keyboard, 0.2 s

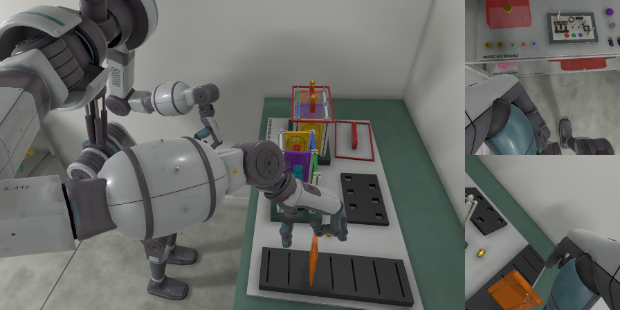R 135 600 406, 4 98 -18, 100 -4 6, 68, tips 22 -2 153, 21 118 154, 8 55 93. L -203 858 1010, -63 66 -41, -71 -71 -4, 0, tips 30 -55 100, 26 -60 154, 8 -54 93. Base. Camera 1635, -5 65 76, 100 7 0

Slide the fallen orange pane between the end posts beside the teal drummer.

R> f1 s3 i4 e4 l1
